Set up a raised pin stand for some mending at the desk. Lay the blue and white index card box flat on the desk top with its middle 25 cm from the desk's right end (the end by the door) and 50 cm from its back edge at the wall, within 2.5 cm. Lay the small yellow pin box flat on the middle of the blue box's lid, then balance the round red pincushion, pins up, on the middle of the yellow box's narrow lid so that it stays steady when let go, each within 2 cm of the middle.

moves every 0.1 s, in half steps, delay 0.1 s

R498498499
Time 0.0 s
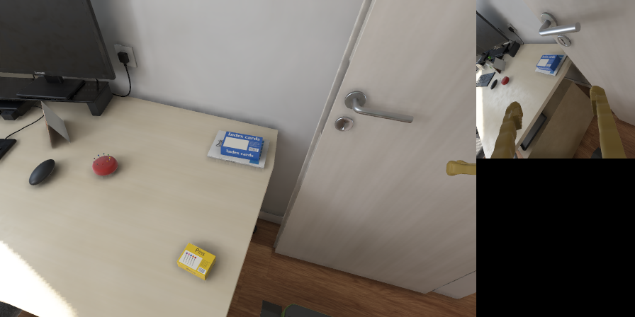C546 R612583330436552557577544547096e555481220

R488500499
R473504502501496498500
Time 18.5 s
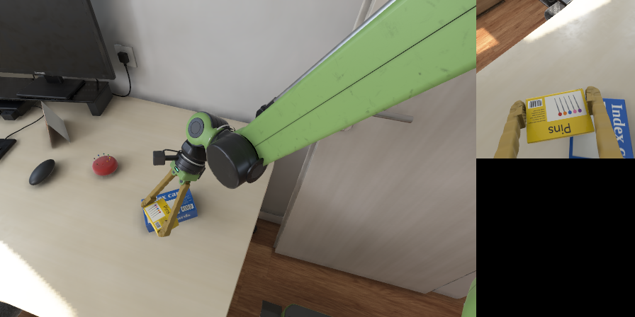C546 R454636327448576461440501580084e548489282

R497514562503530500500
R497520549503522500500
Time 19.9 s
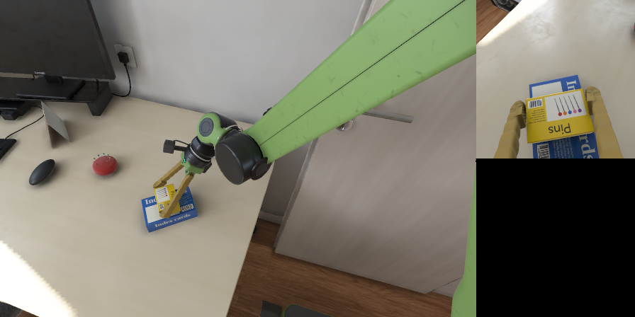C546 R453642343441576474460500592084e547492289

R498510499
R500506497
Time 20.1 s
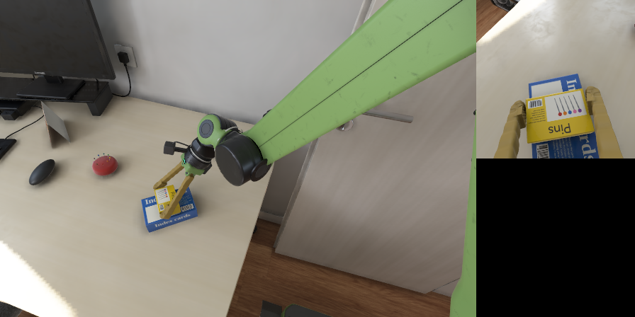C546 R453643343441576474460500592084e546493290

R500498497
hold
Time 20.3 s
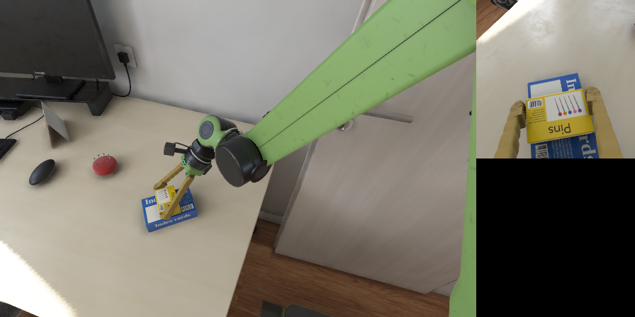C546 R453643343441576474460500592084e546493290

hold
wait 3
R500498497500500500512
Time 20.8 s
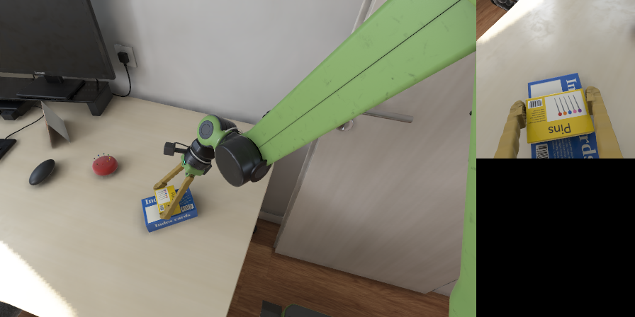C546 R453643343441576474460500592084e546493290

hold
hold
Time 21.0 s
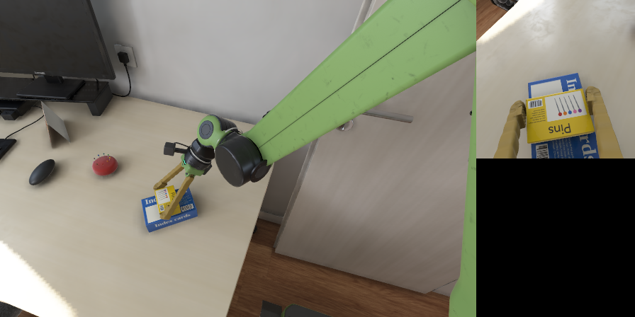C546 R453643343441576474460500592085e546493290

hold
R500496500
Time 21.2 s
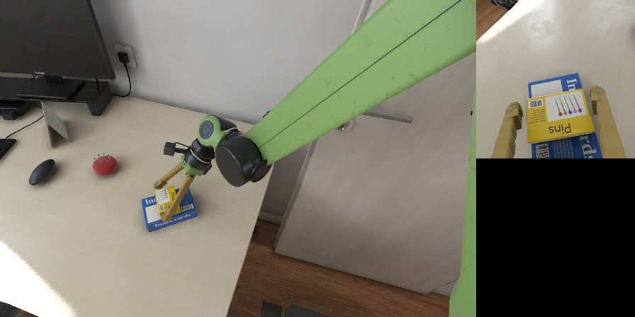C546 R453643342441576474460500592096e546493290

R500482500
R496468499
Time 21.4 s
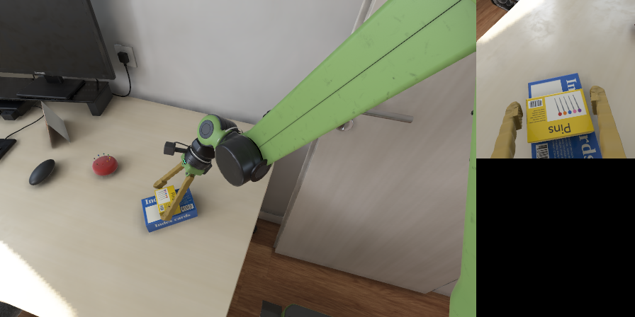C546 R453643343441576474460500592096e546492290

R484454508
R464452523500502503500
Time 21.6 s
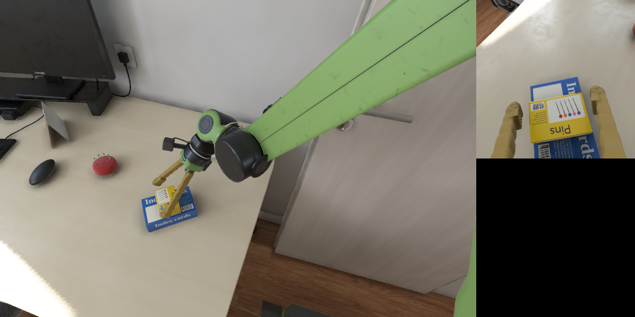C546 R453638343441577474460500592096e548491288

R440466537499502504500
R420486549498504506500
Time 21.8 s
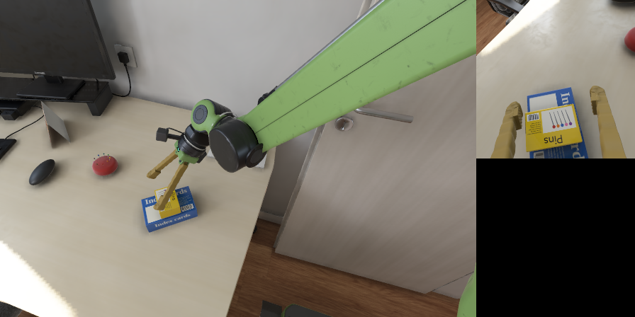C546 R448633346440576474461500592096e549490286

R414498557498504506500
R414498557499504507500
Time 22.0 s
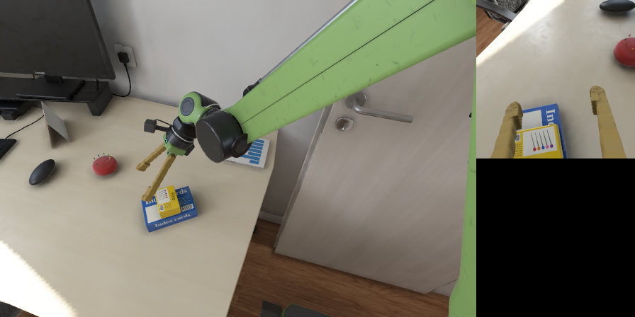C546 R439633352439575474462500592096e545492289

R413502556498504509500
R413506556498506509500
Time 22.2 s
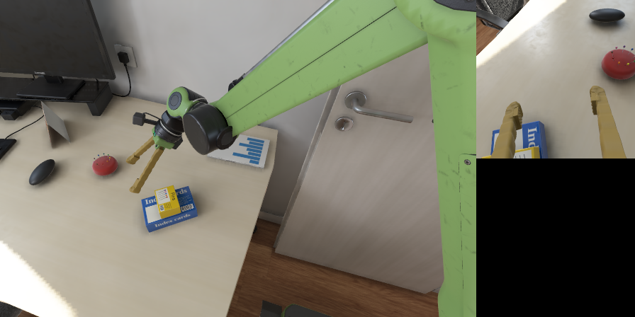C546 R432633357438574474462500593096e540496293

R414506557498506509500
R414506554499504507500
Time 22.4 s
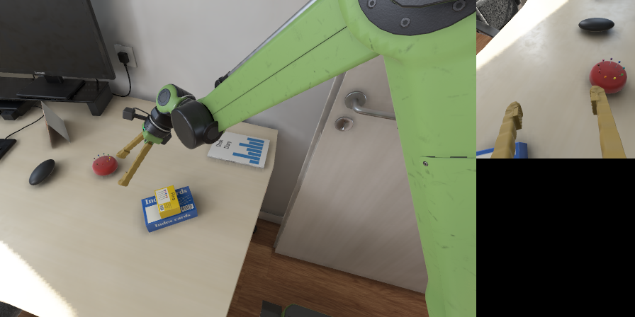C546 R420633364435571475464500593096e535501298

R417510554499504507500
R418510552499506507500
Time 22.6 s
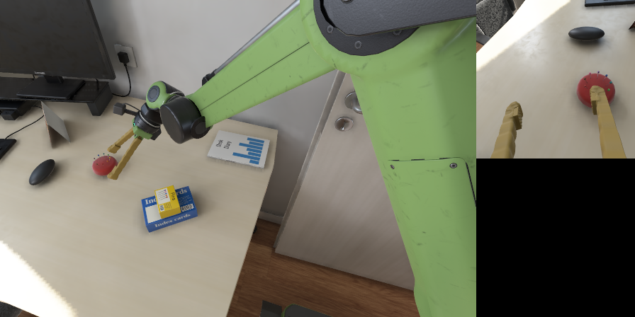C546 R413634369433570475465500594096e530506302

R430510547498504506500
R443510537499504504500
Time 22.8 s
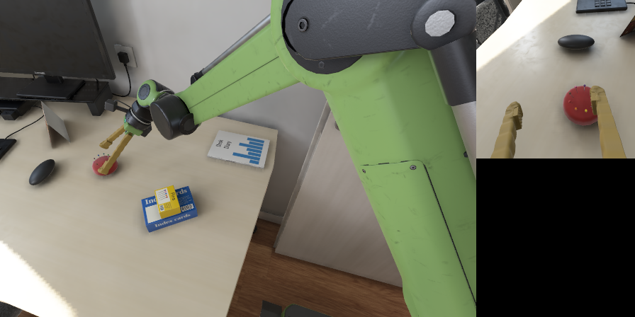C546 R402635376431568475466501594096e525512306

R462512526
R475508516
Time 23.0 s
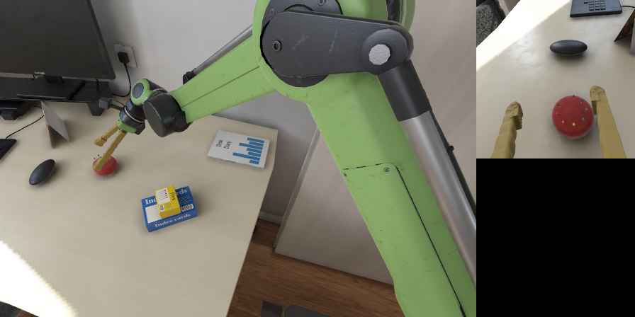C546 R396637379430567475467501594096e522517309

hold
R497500500
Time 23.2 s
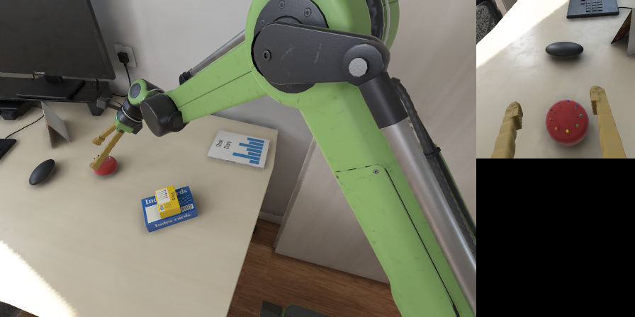C546 R394638381430567475467501595096e520520310

R500498497
hold
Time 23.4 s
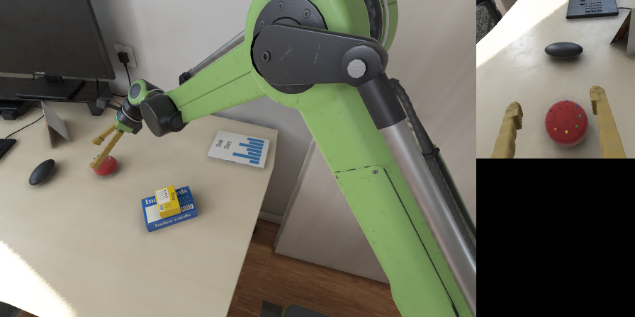C546 R394638381430567476468500595096e520520310

R498502499
R499516504
R498532509
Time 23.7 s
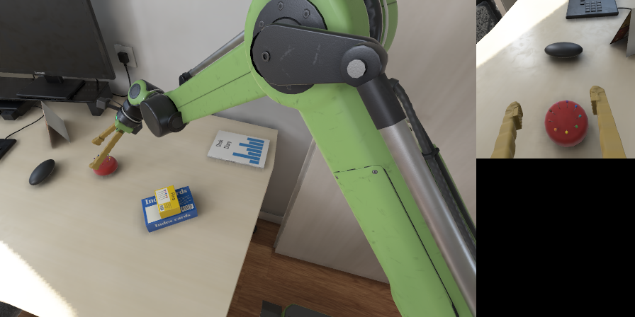C546 R394638381430567476468500595096e520520310

R499544507
R499548504
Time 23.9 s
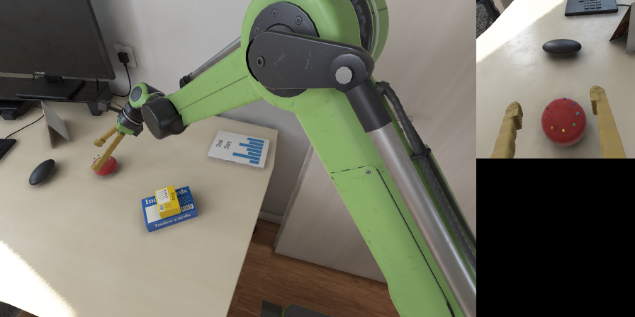C546 R394642382430567476468500595096e519522312

R500546500
R500538500
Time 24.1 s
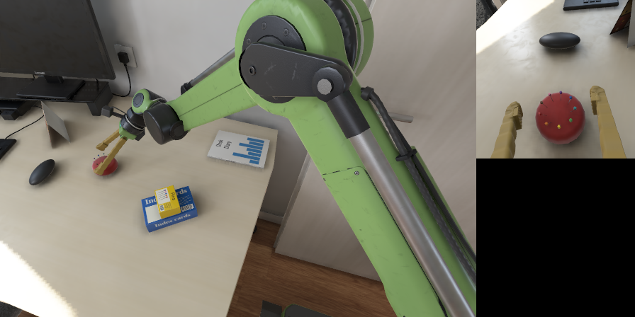C546 R394647383430567476468500595096e517525314

R500526497
R500518497
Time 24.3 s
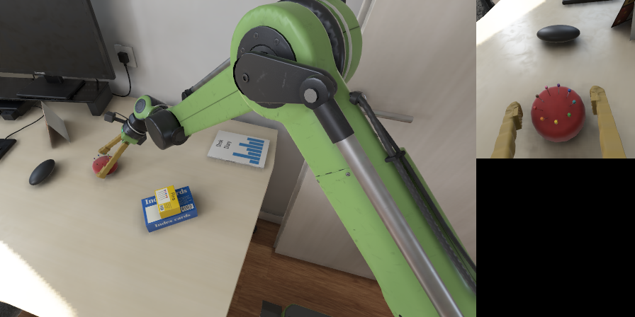C546 R394651383430567476468500595096e516528315

R500508497
R500502500
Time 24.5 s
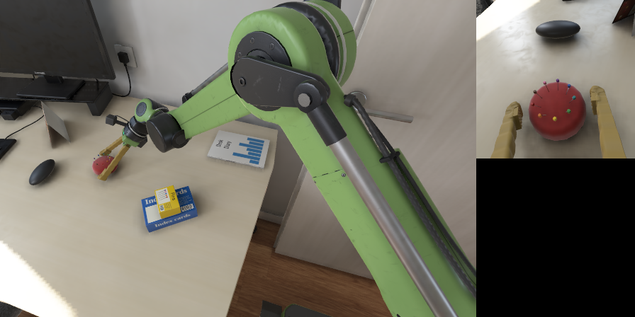C546 R394654383430567476468500595096e516529316

hold
hold
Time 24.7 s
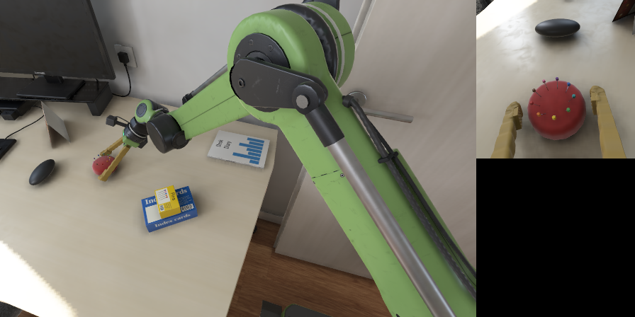C546 R394654383430567476468500595096e516529316

R498498499502500501462
hold
R500498497
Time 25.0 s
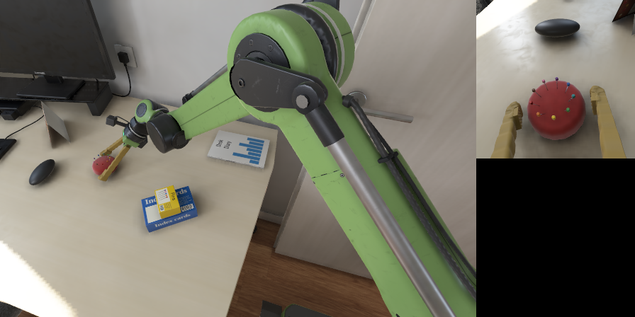C546 R394654383430567476468500595096e516529316

hold
hold
